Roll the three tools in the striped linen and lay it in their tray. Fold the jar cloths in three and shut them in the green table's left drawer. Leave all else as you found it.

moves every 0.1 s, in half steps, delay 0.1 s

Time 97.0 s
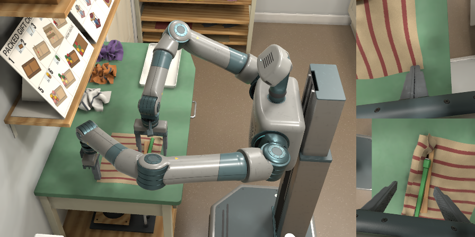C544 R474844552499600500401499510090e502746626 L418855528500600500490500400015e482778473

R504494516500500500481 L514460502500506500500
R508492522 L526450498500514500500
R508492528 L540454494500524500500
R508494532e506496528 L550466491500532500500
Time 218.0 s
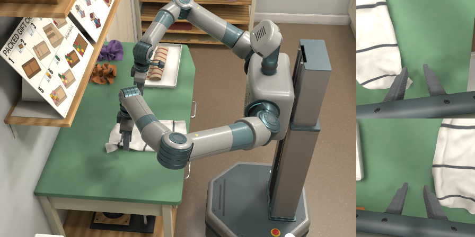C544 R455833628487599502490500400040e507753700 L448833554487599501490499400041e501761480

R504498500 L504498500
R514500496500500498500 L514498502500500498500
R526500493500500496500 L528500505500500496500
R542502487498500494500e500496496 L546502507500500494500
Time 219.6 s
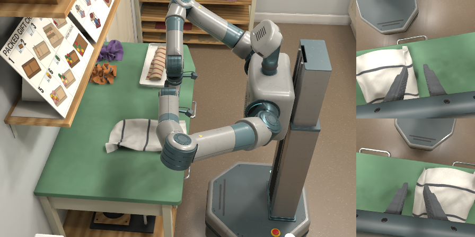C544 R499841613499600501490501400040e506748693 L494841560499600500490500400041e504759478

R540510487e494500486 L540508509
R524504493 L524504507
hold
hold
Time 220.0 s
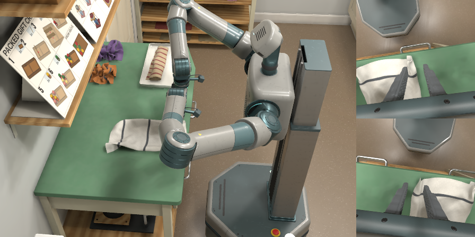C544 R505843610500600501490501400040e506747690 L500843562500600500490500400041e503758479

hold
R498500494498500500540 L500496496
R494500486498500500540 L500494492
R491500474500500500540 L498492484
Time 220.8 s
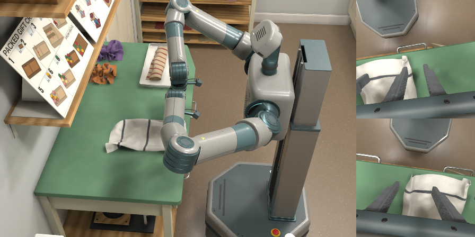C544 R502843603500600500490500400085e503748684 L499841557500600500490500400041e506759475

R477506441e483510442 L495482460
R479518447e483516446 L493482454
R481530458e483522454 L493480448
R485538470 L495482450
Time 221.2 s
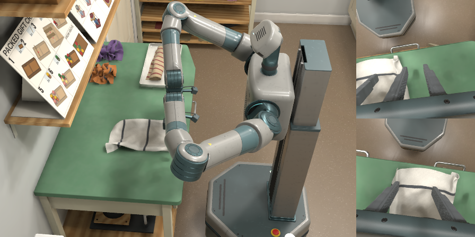C544 R497846592501600501490501400085e500750674 L498838549500600500490500400041e512760468

R491540480 L497486454
R494534488 L499490466
R496524494 L499492476
R500512498 L500494488
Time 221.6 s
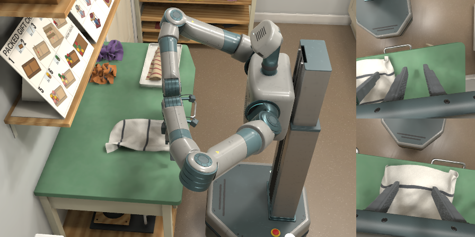C544 R495852588500600500490500400085e497755668 L497836541500600500490500400041e519762460

hold
R502500500
hold
L502498500
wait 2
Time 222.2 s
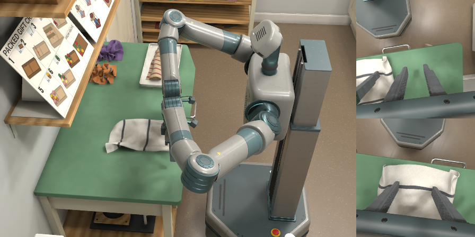C544 R495854588500600500490500400085e497756667 L497835540500600500490500400041e520763459

R502500502
R502502502
hold
R502502502
hold
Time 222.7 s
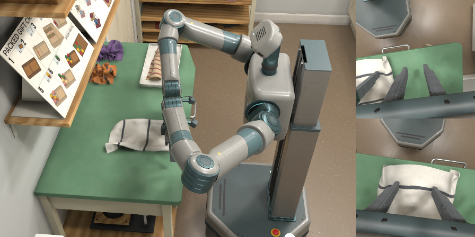C544 R495854588500600500490500400085e496756667 L497835540500600500490500400041e520763459

hold
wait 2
R506500500
R510502500
R516502500
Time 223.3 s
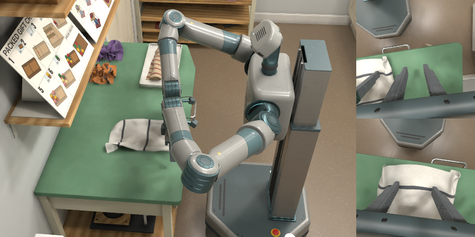C544 R495855588500600500490500400085e496756667 L497835540500600500490500400041e520763459

R522502501
R528502499
R530502499
R532502499
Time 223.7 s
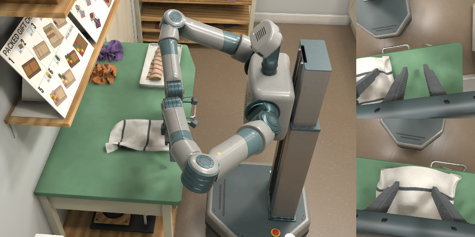C544 R498855588500600500490500400085e497756667 L497835540500600500490500400041e520763459

R532500499
R530500499
R528502499
R522502501
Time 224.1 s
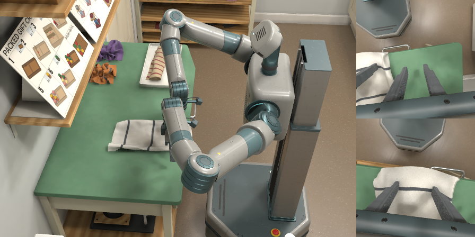C544 R503855587500600500490500400085e497755665 L497835540500600500490500400041e520763459

R518500500
R514500500
hold
hold
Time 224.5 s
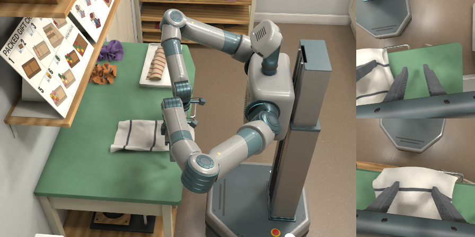C544 R505855587500600500490500400085e497754665 L497835540500600500490500400041e520763459

hold
hold
R502490502
R502478502
R502462504
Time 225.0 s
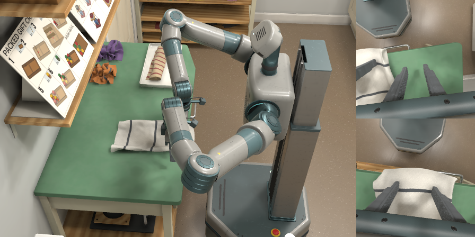C544 R506854587500600500490500400085e497754665 L497835540500600500490500400041e520763459

R500450508
R495442524
R491442542
R488454564e520480573
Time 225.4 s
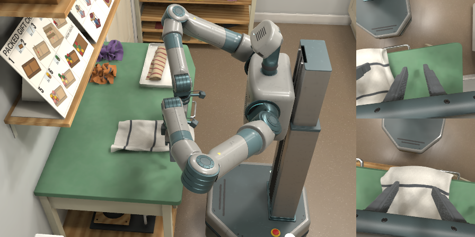C544 R505845589500600500490500400085e499750668 L497835540500600500490500400041e520763459

R484468576e520488583
R484480584e520496587
R482482586e522502587
R482482584e524504587
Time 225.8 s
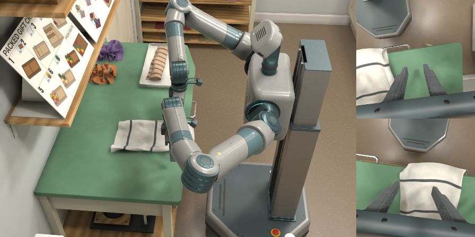C544 R502840603500600500490500400085e503747682 L497835540500600500490500400041e520763459

R482482584e528506585
R482482584e530506583
R484484584e532508579
R486484576e530508571
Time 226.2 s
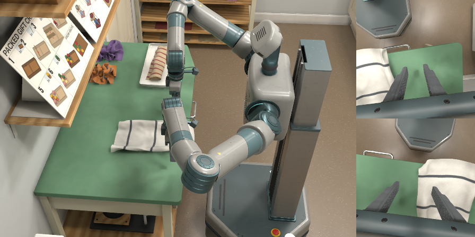C544 R499837618500600499490499400085e508748698 L497835540500600500490500400041e521763459

R488486566e527508559 L502498502
R491490550e521506543
R493492536
R497496520
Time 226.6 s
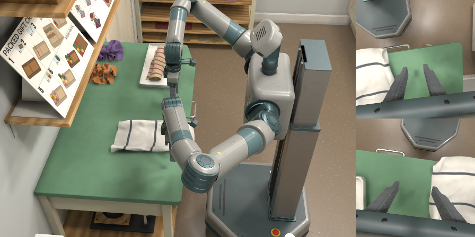C544 R496835629500600500490500400085e514749710 L497835540500600500490500400041e521763459

hold
hold
hold
B498501500
B491504500
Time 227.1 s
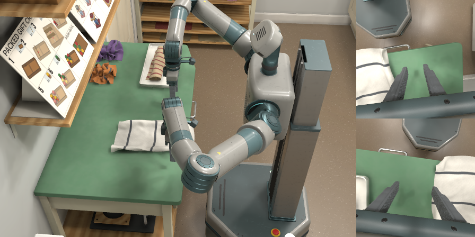C544 R496834630500600500490500400085e515749711 L497835540500600500490500400041e520763459

B481508500
B471513501
B462517501
R504496498 B454520501
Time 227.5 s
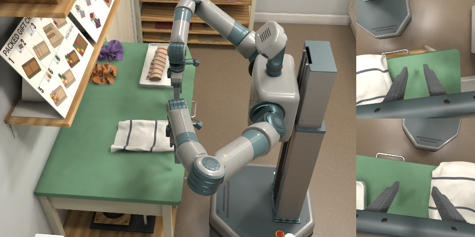C544 R503835627500600500490500400085e522749707 L504835536500600500490500400041e528763455

B448523501
B444525501
B442526501
B440527502
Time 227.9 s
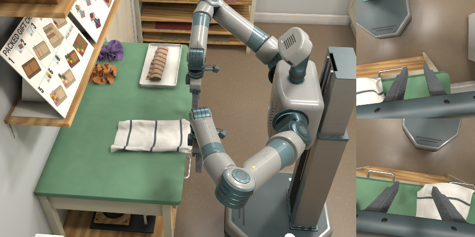C544 R524834614500600500491500400085e543749695 L525835523500600500491500400041e549763442

B440527502
B442526501
B446524501
B451522501
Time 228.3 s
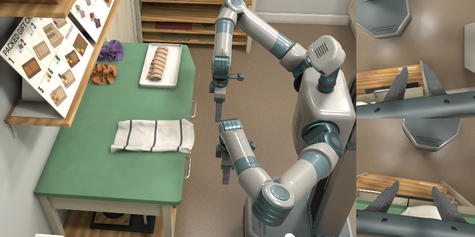C544 R549834599500600500491500400085e567749680 L550835509500600500491500400041e575763428

B458519501
B466515501
B475511501
B485506500
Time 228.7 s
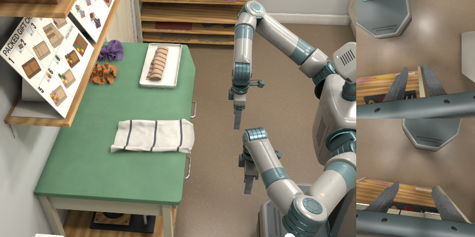C544 R567834589500600500491500400085e584749670 L569835498500600500491500400041e593763418

B494502500
hold
hold
hold
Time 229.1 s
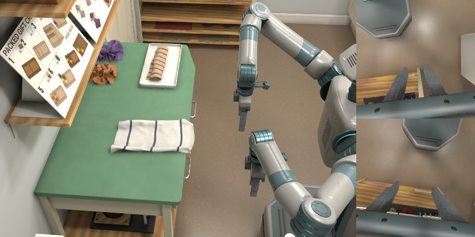C544 R570834587500600500491500400085e588750668 L572835496500600500491500400041e597763416

hold
hold
hold
hold
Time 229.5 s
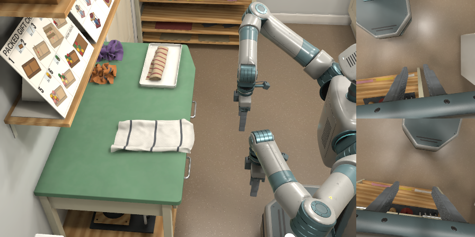C544 R570834587500600500491500400085e588749668 L572835496500600500491500400041e597763416

E498500
E487500
E473500
E469500
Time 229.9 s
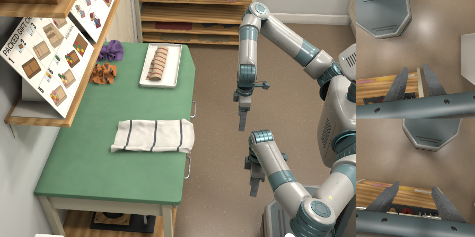C544 R570834587500600500491500400085e588749668 L572835496500600500491500400041e597763416

hold
hold
hold
hold
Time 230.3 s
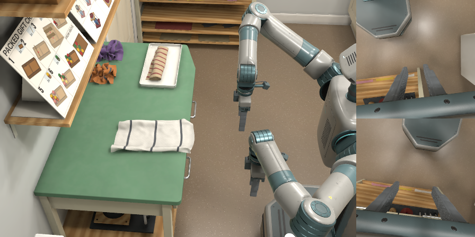C544 R570834587500600500491500400085e588749668 L572835496500600500491500400041e597763416

hold
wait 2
R500498504498504502460 L499500506498504502500
R499498508498510504460 L493502513498510504500
R495500514497516508460 L488506523497516506500
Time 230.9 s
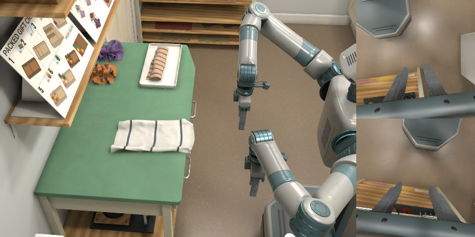C544 R570834587500600500490500400056e588749668 L572835497499600499490499401041e597763416

R492500519495520512500 L482508530497520510500
R490500523493526515500 L477512538495528512500
R488500525493532517500 L474512544495532514500
R486500527492534519500 L472514547493536517500
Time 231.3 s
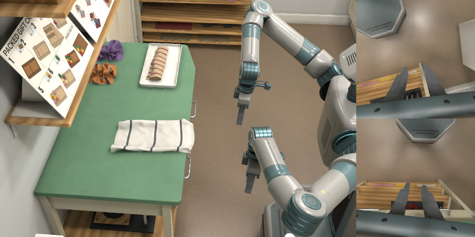C544 R568834590492600497477495403031e591749672 L568837502493600497476496403041e592762421

R484500529492536521500e529494534 L470514547493536517500
R486500529492536521500e527494530 L470514547493536517500
R486500529492536519500e524496524 L470514547493536517500
R486500529492536519500 L470514547495536516500
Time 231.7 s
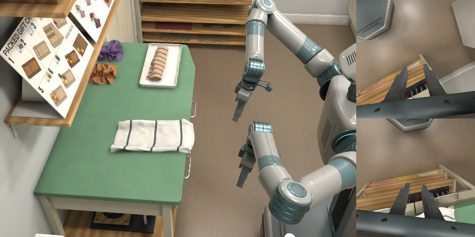C544 R565835596479598496456486411031e596748678 L562840510483598496456488411041e584761429

R484500529492536519500 L470516547495536516500
R486498529494536519500 L470514547495536516500
R484498529494534519500 L470514547493536517500e468500545
R486498529494534519500 L470514549493536517500e470500545
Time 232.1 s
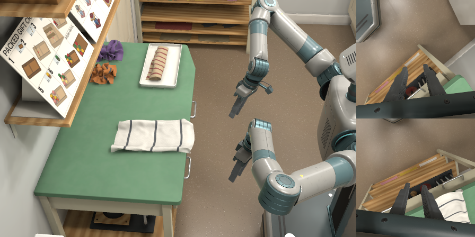C544 R563835601467594497440476424031e600748683 L557843519472596497438480424041e577761437

R487500531492536521500 L470514549493536517500
R485500531492536521500 L468516549493536517500
R482500530490534521500 L468516549493536517500
R478502524488532521500e501516512 L466520549491534517500
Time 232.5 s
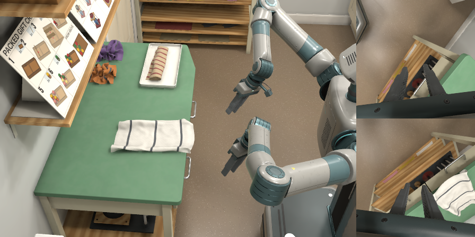C544 R559835607455589501428465440031e602750685 L551846528462593501425470441041e572761445

R474506520486532521500 L464526549490532519500
R467508515484530523500 L460530548486530521500
R463512509482528524500 L460534546484530521500
R458514508480526526500 L458534544484528521500
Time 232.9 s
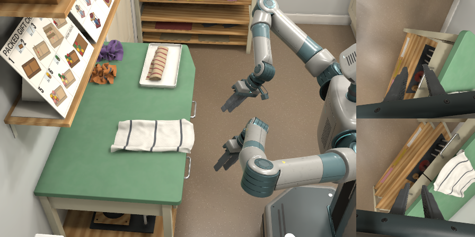C544 R554837610444583503424450459031e602753688 L544852537452588502419457460041e566764455

R458514508478524526500 L460536544484528521500
R458512508480524526500 L460534544484528521500e473520564
R460512507480524526500 L460534544482528522500
R460510507480524526500e480552500 L460534544482528522500
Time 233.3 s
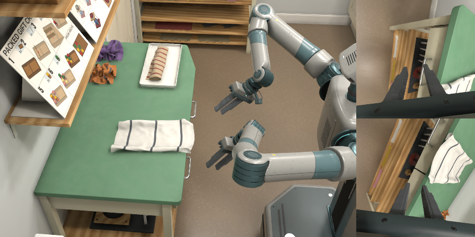C544 R546839612432573503428434478031e599762690 L536858545442581502420443479041e560768466

R462512507478524526500e482554502 L460534544484528519500
R466510507482522524500 L465530539485526517500
R470508507484520521500 L471526533487522515500
R478504504489514517500 L478518524491516513500
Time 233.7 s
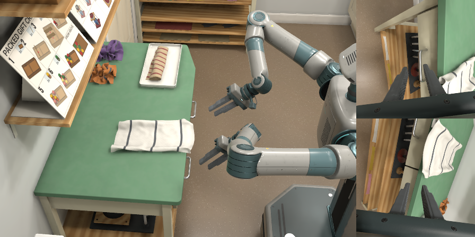C544 R539842613422563505437422497031e596772690 L528865553433574505426433499041e557772477

R484502503491510513500 L484514519493512511500
R492500501
hold
hold
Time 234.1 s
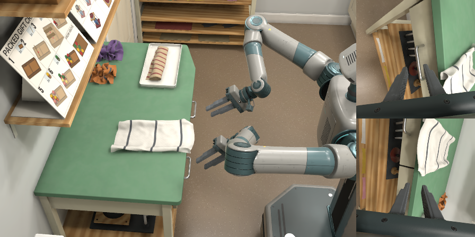C544 R536843614418557507443418505031e594777689 L525867556429571506430429507041e555775482

hold
hold
hold
R502498496 L500498496
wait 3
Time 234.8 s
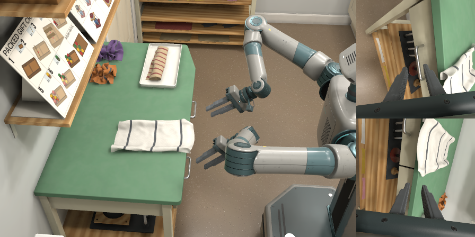C544 R536843614418557507443418505031e594777689 L525867556429571506430429507041e555775482

hold
L500498500500500500488
L496500500
L490500503
